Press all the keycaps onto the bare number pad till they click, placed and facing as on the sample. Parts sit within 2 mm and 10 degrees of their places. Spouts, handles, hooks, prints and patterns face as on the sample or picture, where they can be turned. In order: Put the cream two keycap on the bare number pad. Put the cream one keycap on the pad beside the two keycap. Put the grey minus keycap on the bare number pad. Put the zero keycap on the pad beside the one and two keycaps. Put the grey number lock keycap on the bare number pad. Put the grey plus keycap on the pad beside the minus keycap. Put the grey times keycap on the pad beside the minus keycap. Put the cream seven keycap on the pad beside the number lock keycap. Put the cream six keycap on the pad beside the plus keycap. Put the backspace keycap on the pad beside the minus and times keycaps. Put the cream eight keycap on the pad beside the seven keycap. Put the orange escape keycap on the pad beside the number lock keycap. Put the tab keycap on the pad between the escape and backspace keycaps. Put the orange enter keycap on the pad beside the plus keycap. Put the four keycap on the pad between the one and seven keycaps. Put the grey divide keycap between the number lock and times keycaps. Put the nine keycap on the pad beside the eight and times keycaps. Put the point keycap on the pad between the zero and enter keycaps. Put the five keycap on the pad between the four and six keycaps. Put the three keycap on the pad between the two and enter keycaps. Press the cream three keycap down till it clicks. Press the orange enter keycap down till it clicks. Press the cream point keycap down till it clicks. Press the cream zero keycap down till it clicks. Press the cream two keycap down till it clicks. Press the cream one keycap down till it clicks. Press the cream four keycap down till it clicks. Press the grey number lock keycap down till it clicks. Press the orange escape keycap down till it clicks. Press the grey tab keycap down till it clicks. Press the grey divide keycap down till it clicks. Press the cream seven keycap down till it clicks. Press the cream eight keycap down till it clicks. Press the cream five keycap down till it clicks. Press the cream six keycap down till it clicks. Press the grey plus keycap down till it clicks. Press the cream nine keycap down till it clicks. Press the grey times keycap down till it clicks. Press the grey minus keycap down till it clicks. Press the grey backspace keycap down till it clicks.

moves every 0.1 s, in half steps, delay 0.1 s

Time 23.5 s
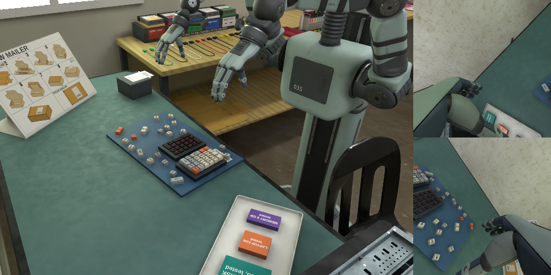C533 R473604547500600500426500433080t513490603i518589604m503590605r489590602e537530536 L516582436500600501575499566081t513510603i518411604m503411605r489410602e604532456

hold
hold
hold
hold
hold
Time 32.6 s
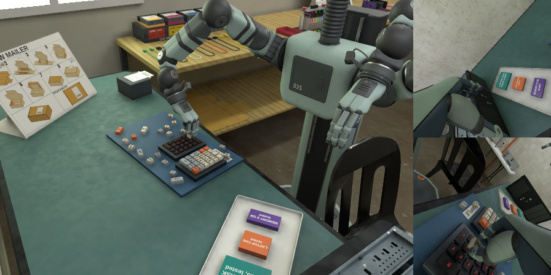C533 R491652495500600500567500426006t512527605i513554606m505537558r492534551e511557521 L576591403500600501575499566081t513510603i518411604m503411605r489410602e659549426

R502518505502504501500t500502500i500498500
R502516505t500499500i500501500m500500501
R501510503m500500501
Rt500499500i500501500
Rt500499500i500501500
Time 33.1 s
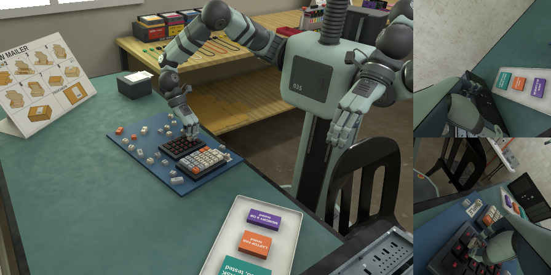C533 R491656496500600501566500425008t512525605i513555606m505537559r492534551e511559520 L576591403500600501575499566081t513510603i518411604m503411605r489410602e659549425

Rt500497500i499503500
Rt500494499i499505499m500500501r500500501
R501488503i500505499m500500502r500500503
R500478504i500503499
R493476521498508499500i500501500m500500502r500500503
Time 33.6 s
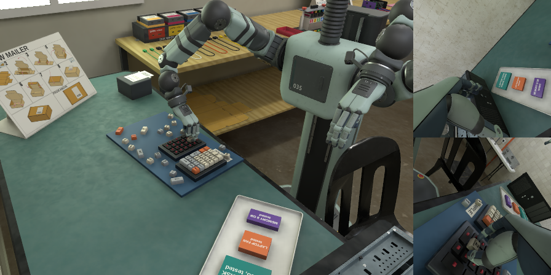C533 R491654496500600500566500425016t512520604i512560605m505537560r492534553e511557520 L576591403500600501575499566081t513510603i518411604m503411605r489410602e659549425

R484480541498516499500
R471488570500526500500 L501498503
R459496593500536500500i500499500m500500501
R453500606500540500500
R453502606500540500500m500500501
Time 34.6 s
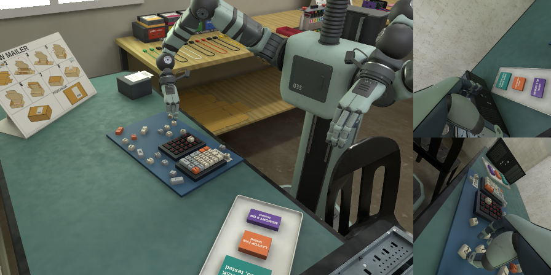C533 R474657532500600500522500402016t512519604i512560605m505537562r492534555e500559546 L576591403500600501575499566081t513510603i518411604m503411605r489410602e659549425

R503506499
hold
R502498501
hold
Re501494518
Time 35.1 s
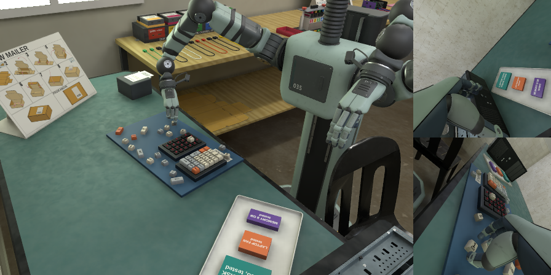C533 R474659533500600500521500402016t512519604i512560605m505537562r492534555e499560546 L576591403500600501575499566081t513510603i518411604m503411605r489410602e659549425

Re505484539
Re507482549
Re508484552
Ri500498500e506490551
R502506501t500504500i500495500
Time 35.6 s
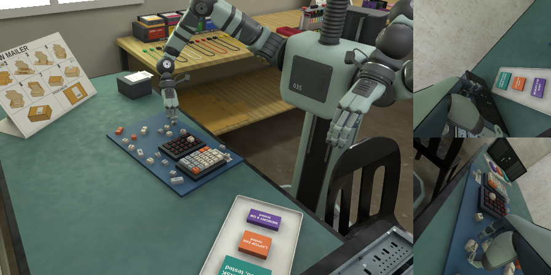C533 R474659533500600500521500402016t512519604i512560605m505537562r492534555e501556559 L576591403500600501575499566081t513510603i518411604m503411605r489410602e659549425

R502516501500502500500i500494500e494512515
R500516500t500504500i500494500
R500508500t501504500i501494500
Rt501504500i501494500
Ri500497500
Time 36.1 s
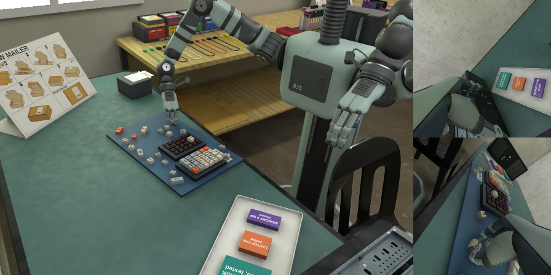C533 R473662532500600500521500402008t512524604i513553606m505537562r492534555e500557561 L576591403500600501575499566081t513510603i518411604m503411605r489410602e659549425

Ri500495498
Ri501495498m500500498r500500498
R503486499t500506499i501493498m500500497
R504468495500504500500r500500497
R514452478500516500500m500500497
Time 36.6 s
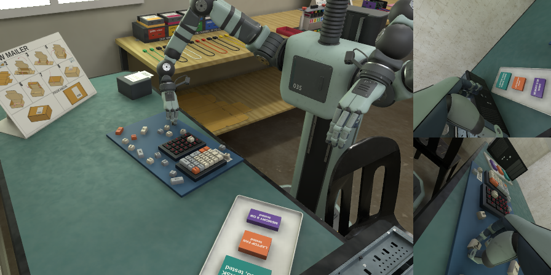C533 R473660532500600500520500402007t512524605i513551605m505537560r492534554e502555560 L575591403500600501575499566081t513510603i518411604m503411605r489410602e659549425

R524444456500532500500
R535458430499550502500r500501498
R546480411499566502500
R550494402500572500500
R550498402500572500500
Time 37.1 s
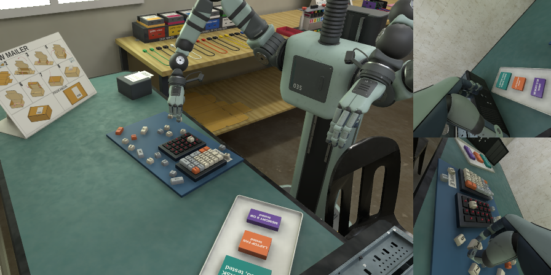C533 R482651515500600500476500403007t512524605i513551606m506537558r492535551e515541549 L576591403500600501575499566081t513510603i518411604m503411605r489410602e659549426

R545498408499570502500
R541500417499564502500
R533502436497548501500
R521502461497530501500e552506437
R508502482497516501500e524504471
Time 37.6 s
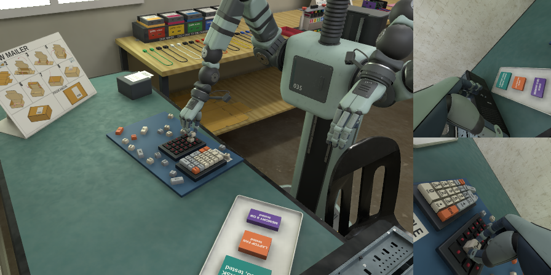C533 R494651493500600501429500429007t512524605i513551606m506537558r492535551e534538521 L576592402500600501575499566081t513510603i518411604m503411605r489410602e659549425

hold
hold
hold
R502500501501500498500i501495499
R502510501505502493500t500503499i500498499
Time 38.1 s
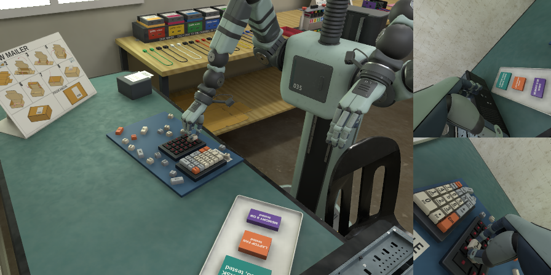C533 R494652491500600500426500433007t512524605i513551606m506537558r492535551e535539520 L576591402500600501575499566081t513510603i518411604m503411605r489410602e659549425

R500520500507502488500t500499500i500500499
R500518500506502492500i500501500
R500512500502502496500t500499500
Rt500499500i500501500
R501500503t500498500i500501500
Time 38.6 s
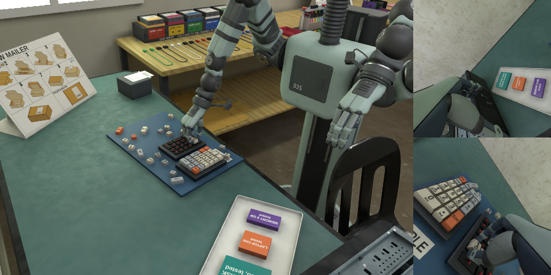C533 R494656491506600504425508434010t512522605i513552606m506537558r492535551e533541518 L576592402500600501575499566081t513510603i518411604m503411605r489410602e659549425

Rt500495500i499505500m500500501r500500501
R501498503499500502500i499508500m500500502r500499502
R501488503495500507500t501498500i500506500r500499503
R500476500493502512500m500500502r500499503
R494476484496516509500m500500502r500500503e532492486
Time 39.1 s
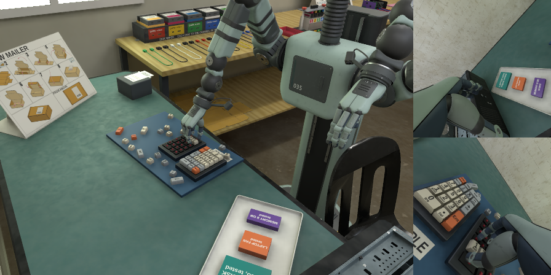C533 R494654491503600502425503434017t512518605i513559606m506537560r492534553e535540518 L576592402500600501575499566081t513510603i518411604m503411605r489410602e659549425

R485480465498534504500r500500502e531500479
R469488436499560502500m500500502e512516473
R459496414499580502500e483538464
R456496406499588502500t500501500e469556451
R458496412497588501500e483574434
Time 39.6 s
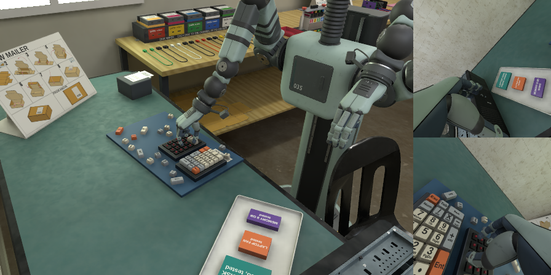C533 R487651475500600501402501479017t513518605i513560606m506537562r492534555e535547509 L576592402500600501575499566081t513510603i518411604m503411605r489410602e659549425

R465506421497578501500e488590427
R471518432499566502500e489606430
R480528452499548502500e492600444
R492536474499526502500e490578467
R497530492497510501500
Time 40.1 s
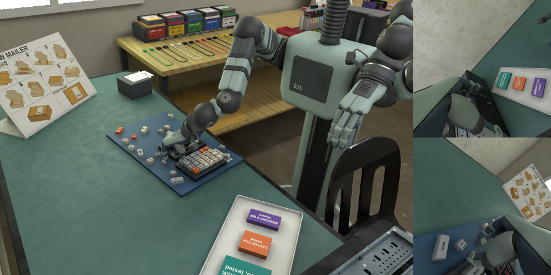C533 R479656456500600501408500539016t513519605i513560606m506537562r492534555e533571494 L576592402500600501575499566081t513510603i518411604m503411605r489410602e659549425

hold
hold
R499498502
hold
hold
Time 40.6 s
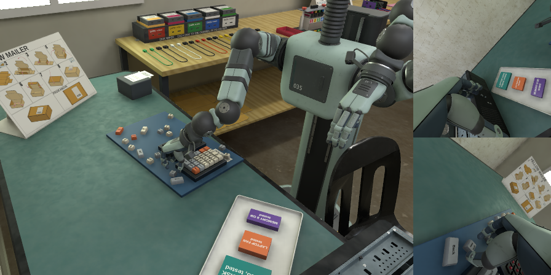C533 R479659455500600500409500541016t513519605i513560606m506537562r492534555e532572493 L576591402500600501575499566081t513510603i518411604m503411605r489410602e659549426

hold
hold
R500498504
hold
R498498504
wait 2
R501512503t500503500i500497500
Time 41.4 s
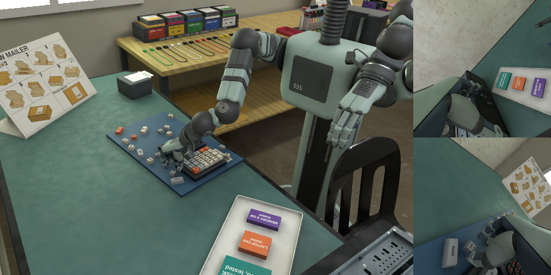C533 R478659455500600500409500541016t513519605i513560606m506537562r492534555e532572493 L576592402500600501575499566081t513510603i518411604m503411605r489410602e659549426

R501524503t500507500i500494500e486528496
R501520503i500494500
R498510504t500506500i500494500
R501502503502498501500t500506500i501493500
Rt500503499i500497499
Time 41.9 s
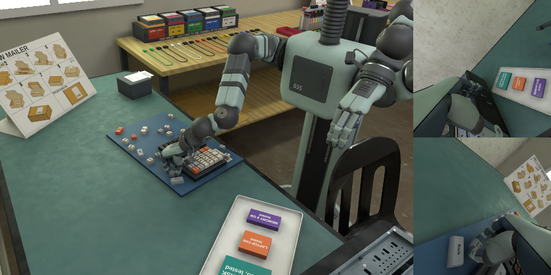C533 R478663455500600500409500541007t513525605i513553606m506537562r492534555e530576493 L576591402500600501575499566081t513510603i518411604m503411605r489410602e659549426

R501500503500500500500t500505498i500495498m500500498r500500498
R500498504m500500497
R499480506r500500497
R499460513500504500500i501495499m500500497
R496448540500512500500
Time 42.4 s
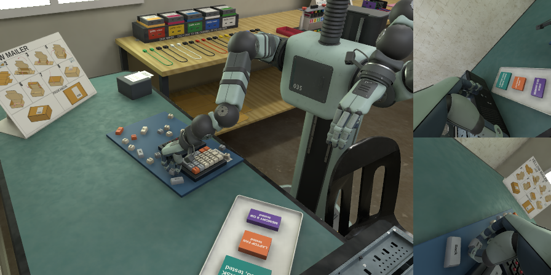C533 R478659456500600500409500542007t513526605i513553606m506537559r492534553e530573494 L576592402500600501575499566081t513510603i518411604m503411605r489410602e659549426

R491446570500520500500
R486462601498530499500m500500499r500501499
R485484618498536499500
R485498618500538500500
R486502605503534499500e469482541
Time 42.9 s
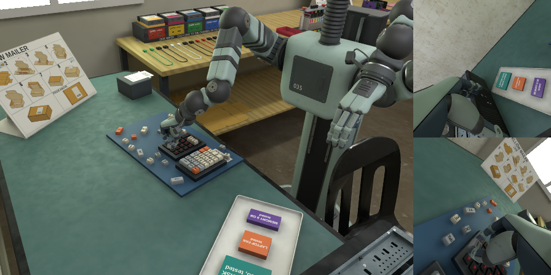C533 R474651482500600499424500565007t513526605i513553606m506537558r492535551e521559508 L576591403500600501575499566081t513510603i518411604m503411605r489410602e659549426

R489504574502522501500e479490528
R497504542500512500500e486498516
R498502519
R499500506500502500500
hold
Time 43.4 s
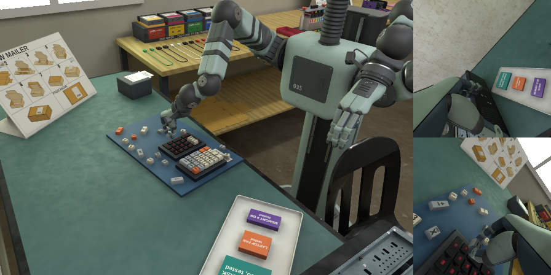C533 R473652493500600500433500574007t513526605i513553606m506537558r492535551e518557513 L576592402500600501575499566081t513510603i518411604m503411605r489410602e659549426

hold
hold
R498512499500498500500t500504499i500496499
R499522497500496500500t500501500i500499500
R499520497t500499500i500501500
R500512500
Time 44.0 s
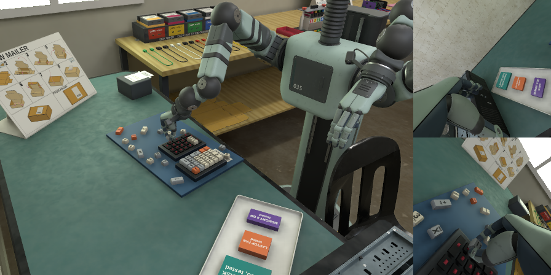C533 R473655493500600500431500573007t513525605i513554606m506537558r492535551e517560511 L576591402500600501575499566081t513510603i518411604m503411605r489410602e659549426

R501506503t500499500i500501500
Rt500499500i500501500
Rt500497500i500503500
R499496502t500494500i500506500m500500501r500500501
R499488502t500491500i500509500m500500502r500499503
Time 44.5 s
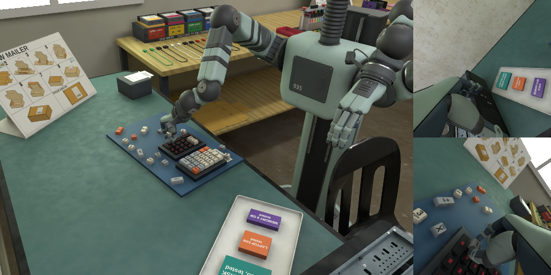C533 R473656493500600500431500573011t512522605i513556606m506537558r492535551e517560511 L576591402500600501575499566081t513510603i518411604m503411605r489410602e659549426

R498478505500502500500t500489500i499510500
R488476517500514500500t501490500i500510500m500500503r500499503
R474480530500528500500t500493500m500500503
R454488550500546500500
R438496567500562500500
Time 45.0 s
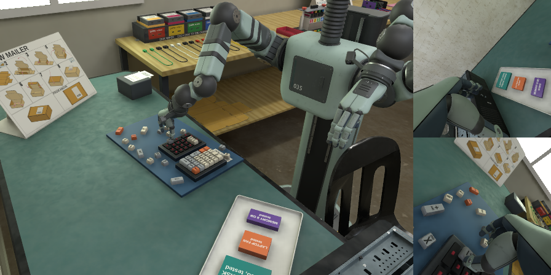C533 R468651497500600500443500582031t513510605i513569606m506537561r492534555e515561513 L576591402500600501575499566081t513510603i518411604m503411605r489410602e659549426

R428500575498570499500
R427502577497570501500e466574487
R437512568499562502500e472590483
R451522551499550502500e475602487
R472534529499530502500
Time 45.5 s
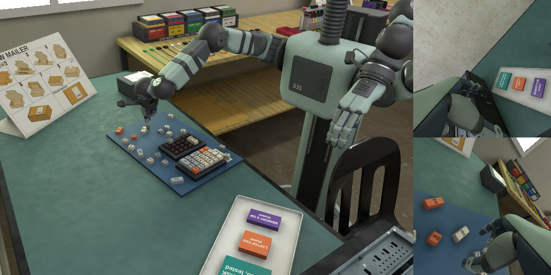C533 R449653516500600500502500600032t512509605i513570606m506537562r492534555e506582511 L576591403500600501575499566081t513510603i518411604m503411605r489410602e659549426

R488536512500512500500
R498522505500504500500
hold
hold
R503498503
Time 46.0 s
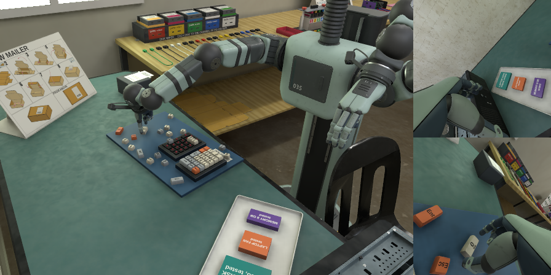C533 R446659519500600500512500599032t512509605i513570606m506537562r492534555e505589511 L576591402500600501575499566081t513510603i518411604m503411605r489410602e659549426

hold
R501502503t500501500
R501512503t500505500i500498500
R500522504
R500518504t500505500
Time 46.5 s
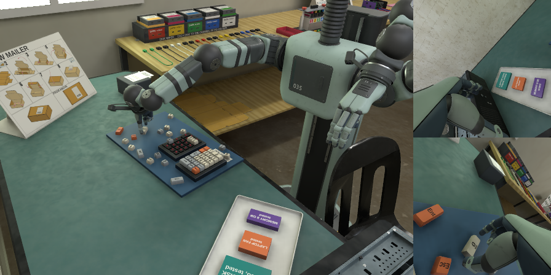C533 R446662519500600500512499599028t512512605i513569606m506537562r492534555e504591511 L576591402500600501575499566081t513510603i518411604m503411605r489410602e659549426

R501508503t500504500i500497500
Rt500504500i500496500
Rt500504499i500496499
Rt500504499i500494499
R503496503t500501499i500497499
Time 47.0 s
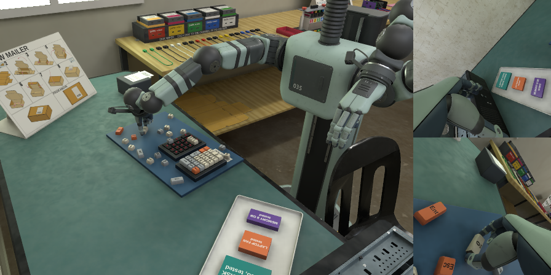C533 R446663519500600500512500599022t513516604i513564605m506537562r492534555e504592512 L576591402500600501575499566081t513510603i518411604m503411605r489410602e659549426

R505480502500498500500t500504499i500495499m500500499r500500499
R512462499500494500500m500500497r500500498
R538448488500484500500i500496500r500500497
R565446476500470500500m500500497e523380517
R589462467500458500500e532378523
